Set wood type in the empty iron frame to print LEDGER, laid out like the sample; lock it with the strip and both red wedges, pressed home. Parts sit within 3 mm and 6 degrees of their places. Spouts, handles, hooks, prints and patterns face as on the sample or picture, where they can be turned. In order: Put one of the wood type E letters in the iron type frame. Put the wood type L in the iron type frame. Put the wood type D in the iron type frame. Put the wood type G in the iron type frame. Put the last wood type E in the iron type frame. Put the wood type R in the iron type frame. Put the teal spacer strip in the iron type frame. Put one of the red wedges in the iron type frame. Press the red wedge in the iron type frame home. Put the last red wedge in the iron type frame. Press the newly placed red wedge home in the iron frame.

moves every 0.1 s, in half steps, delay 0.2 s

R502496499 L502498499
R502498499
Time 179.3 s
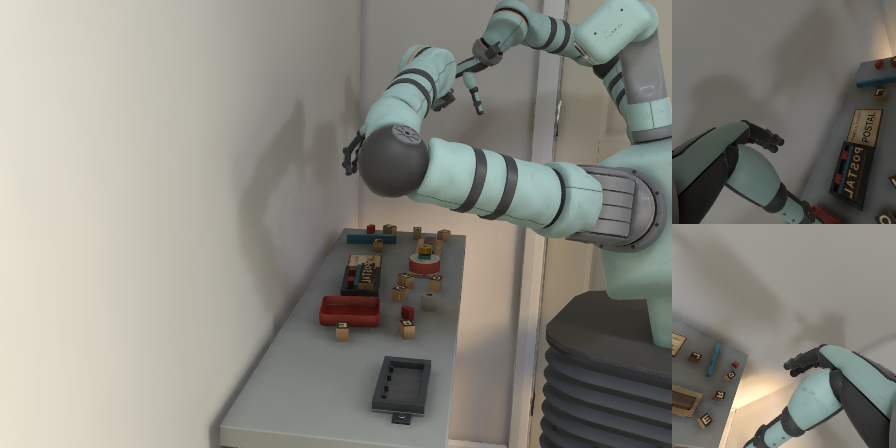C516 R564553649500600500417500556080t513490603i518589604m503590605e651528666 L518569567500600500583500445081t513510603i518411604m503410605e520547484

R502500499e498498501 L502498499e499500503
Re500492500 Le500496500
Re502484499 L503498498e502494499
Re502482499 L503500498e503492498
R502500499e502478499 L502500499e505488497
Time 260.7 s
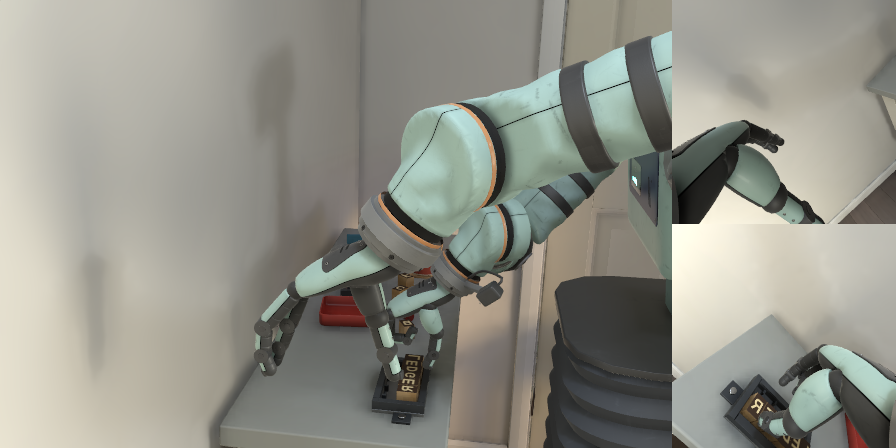C516 R524609471500600500402500519022t513515604i513564605m506536562e567590535 L501569388500600500598500481081t513510603i518411604m503410605e587499357

hold
Ri500501501m500500501
Rt500494501i501508501m499501510
Rt500485502i504516501m498510528
Rt500479500i506521499m499535539
Rt500481497i505516498m500546531
Rt500489497i504509498m502538515
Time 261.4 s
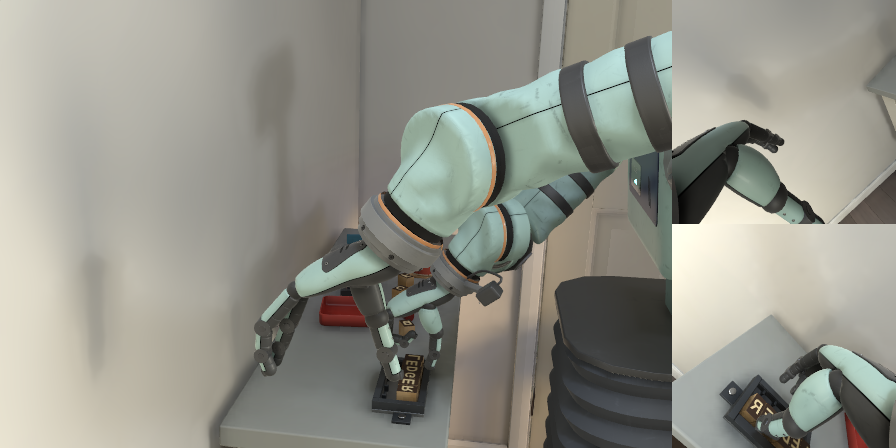C516 R524609471500600500402500519041t512504606i515576607m504540583e567590535 L501569388500600500598500481081t513510603i518411604m503410605e587499357

Rm502525502
hold
hold
hold
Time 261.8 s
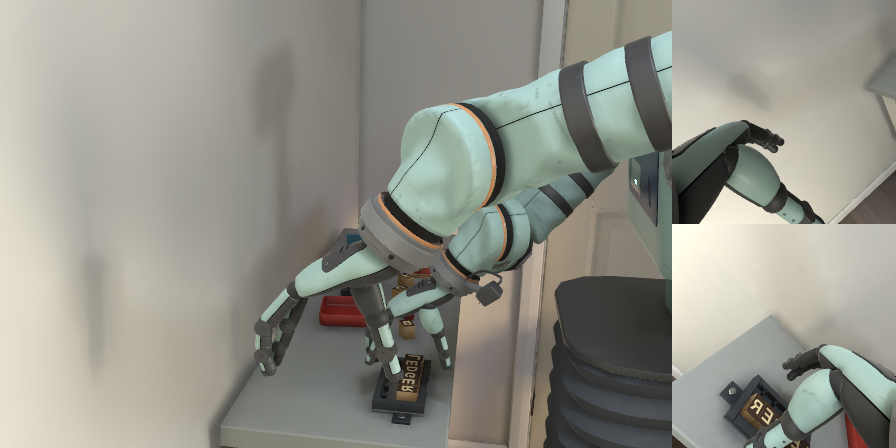C516 R524609471500600500402500519080t513490603i520588605m505584606e567590535 L501569388500600500598500481081t513510603i518411604m503410605e587499357

hold
R504496517500504500500t500508502i500497501m500497500
R502492535500508500500t500513502i500492501m500491500
R502488564500514500500t500516501i500488501m500488500
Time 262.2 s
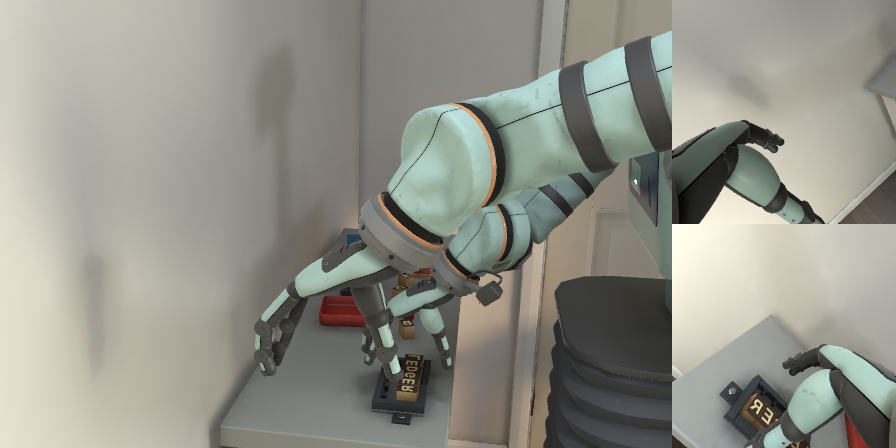C516 R524609471500600500402500519080t512490603i520589604m506590605e567590535 L501569388500600500598500481081t513510603i518411604m503410605e587499357

R503488590500520500500i500489500m500488500e533526538
R504486609500524500500t500509499i500490499m500488500e539528543
R503484619500528500500t500511500i500490500m500488500e546530539
R501486623503528501500t500508500i500489500m500488500
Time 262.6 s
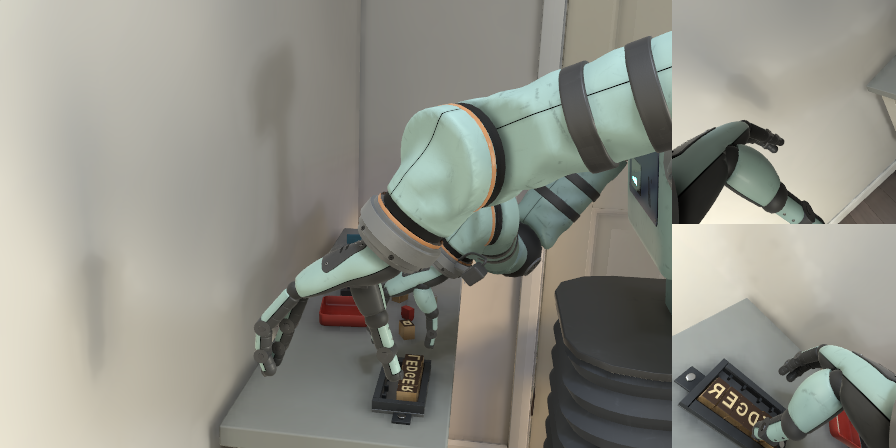C516 R524607490500600499406500533054t513507605i520574606m506574605e575596543 L501569388500600500598500481081t513510603i518411604m503410605e587499357

R501488623503528501500i500495500m500495500
R502490624502530499500t500499500e541518535
R502490624502530499500t500504499i500498499m500498499
R502490624501528502500t500501500i500498500m500498500
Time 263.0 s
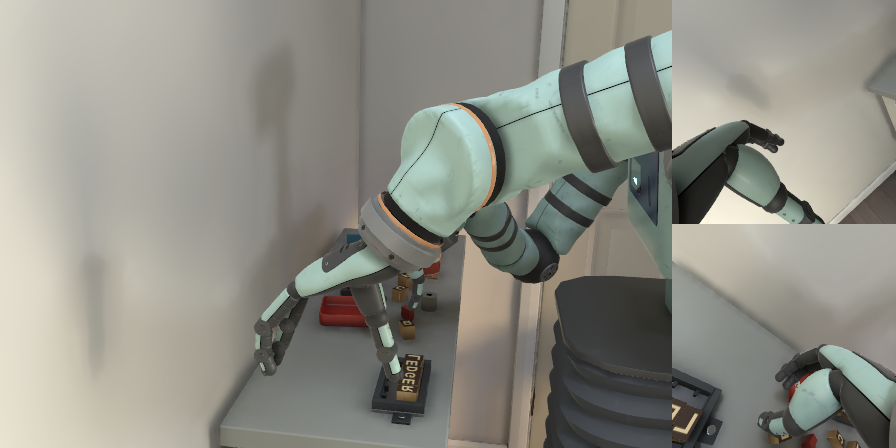C516 R523605517500600499415501553038t513515605i520565605m506565605e585601552 L501569388500600500598500481081t513510603i518411604m503410605e587499357

R502492624501528502500t500503500i500498500m500498500e532508529
R502494624503530501500t501507499i500496500m500496499e530510511
R502496624503530501500t500499500i500499500m500499500e523504523
R502498624502528499500t500498500e515492548
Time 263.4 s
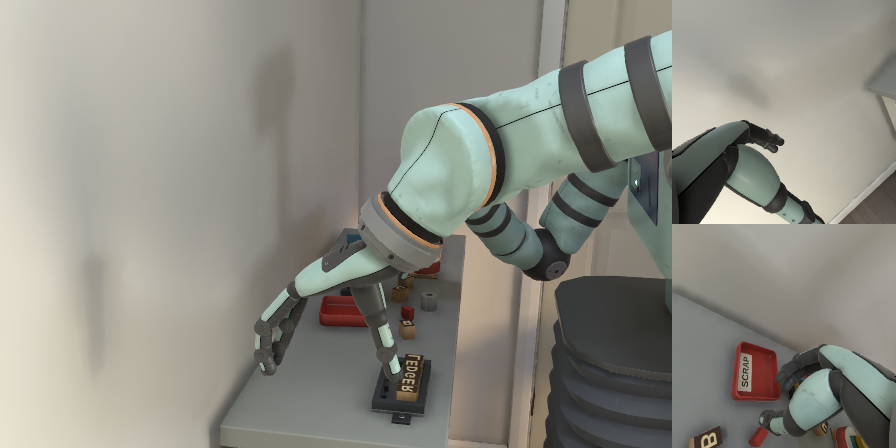C516 R523603544500600499428501570031t513518604i520562605m506562605e592603558 L501569388500600500598500481081t513510603i518411604m503410605e587499357

R502498624502528499500e513484561
R502498624503530501500i500501500e513478566
R502500624501528502500m500501500e513474566
R502502624501528502500e513470566
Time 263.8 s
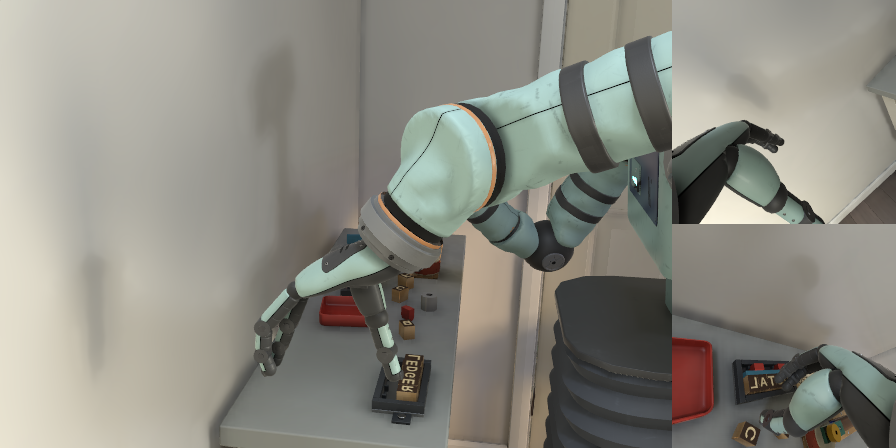C516 R522604567501600500443501582032t513517604i520562605m506562605e594602566 L501569388500600500598500481081t513510603i518411604m503410605e587499357

R504502623501528502500e511466563
R503502621500528500500e509462559
R501506623500528500500e504460555
R501508623503528501500e502460549
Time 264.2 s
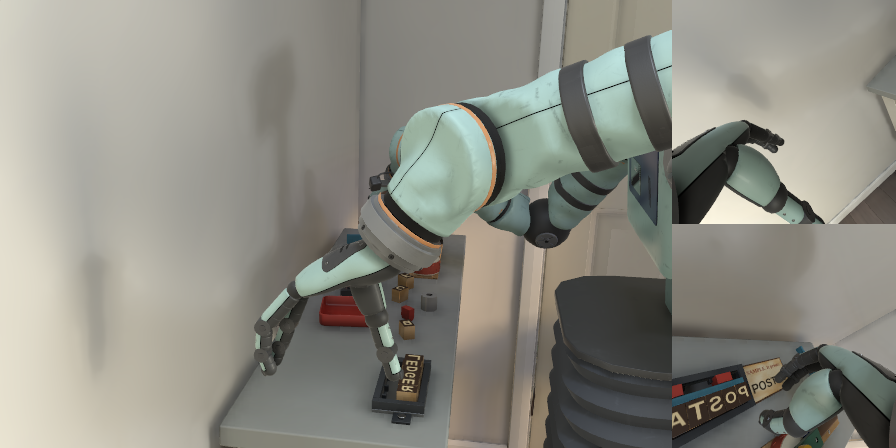C516 R522605594500600499462501592033t513517604i520562605m506563605e597595580 L501569388500600500598500481081t513510603i518411604m503410605e587499357

R501508623503528501500e496458544
R503508621501528502500e491456540
R503510619501528502500e484456533
R502512610501526502500e478456527
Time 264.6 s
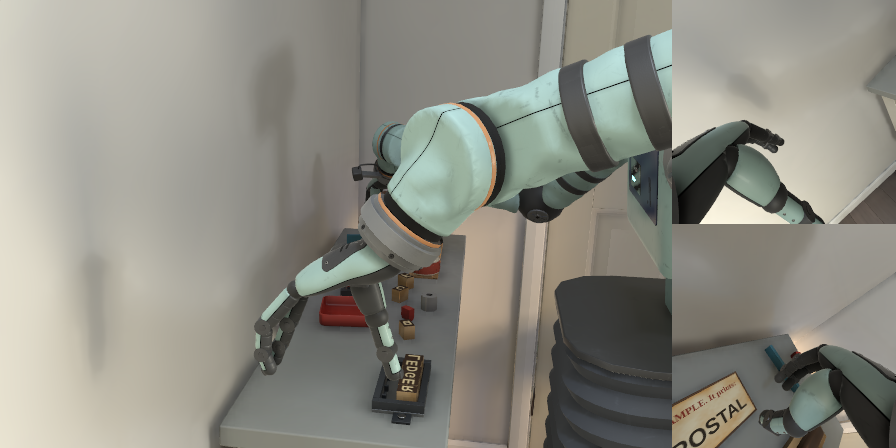C516 R521607625501600499485501599033t513517604i520562605m506563605e596584593 L501569388500600500598500481081t513510603i518411604m503410605e587499357

R502516595501522502500
R501522562503514501500
R502522528503506501500
R500514507
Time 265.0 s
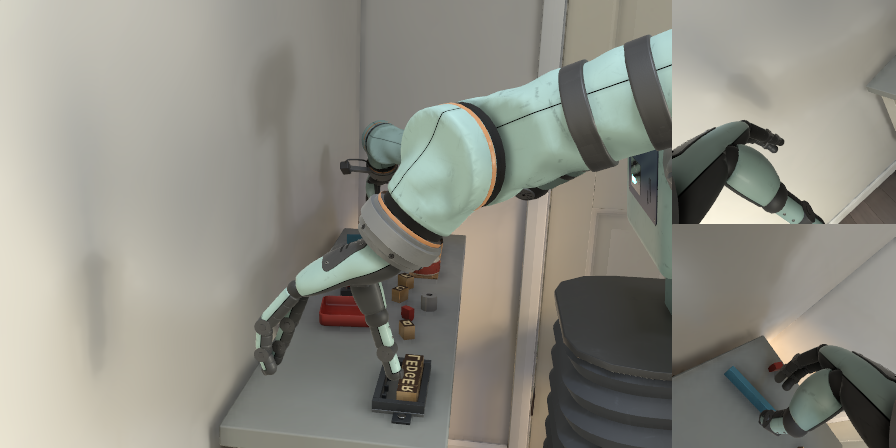C516 R521611644500600499501501600033t513517604i520562605m506563605e592577597 L501569389500600500598500481081t513510603i518411604m503410605e587499357

hold
hold
hold
R502498499
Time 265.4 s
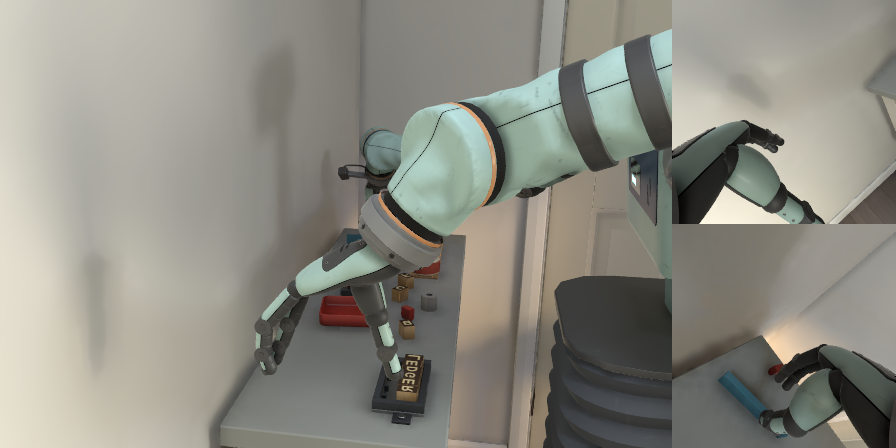C516 R520613646500600500502500600033t513517604i520562605m506563605e591576597 L501569388500600500598500481081t513510603i518411604m503410605e588499357

hold
hold
R501498497
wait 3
R502506499t500504500i500495500m500495500
